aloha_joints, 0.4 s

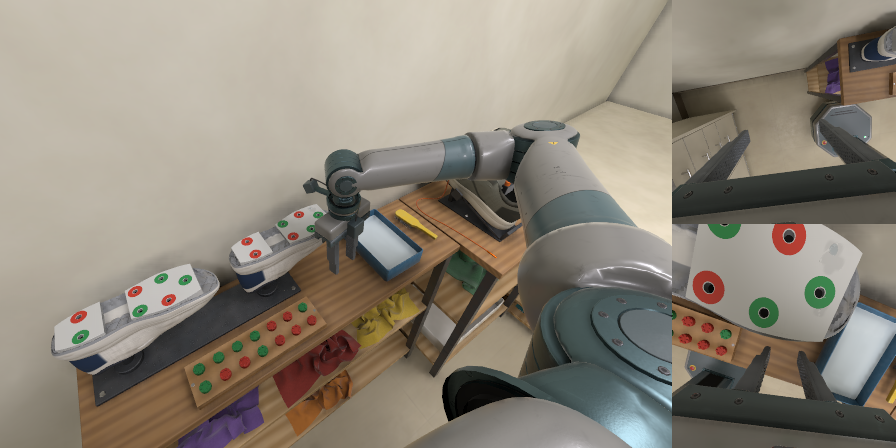R joints 77 59 -90 120 78 -84 47, 504 -318 79, 0 -1 -100, 24 -97 1, 50. L joints 136 86 -120 115 100 -103 29, 427 533 296, 0 0 -100, 0 -100 0, 128. Torso joints 732. Base. Head -33 44. Camera 123 -45 654, 60 -40 -69, -55 -83 0
[2.378, 1.494, -2.092, 2.002, 1.744, -1.804, 0.514, 1.00, 1.339, 1.037, -1.569, 2.088, 1.359, -1.462, 0.823, 0.39, 0.732, 0.000, 0.000, 0.000, -0.584, 0.762]

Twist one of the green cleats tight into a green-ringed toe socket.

[2.378, 1.495, -2.091, 2.003, 1.744, -1.805, 0.514, 1.00, 1.319, 0.823, -1.590, 2.151, 1.311, -1.498, 1.057, 0.39, 0.732, 0.000, 0.000, 0.000, -0.584, 0.762]
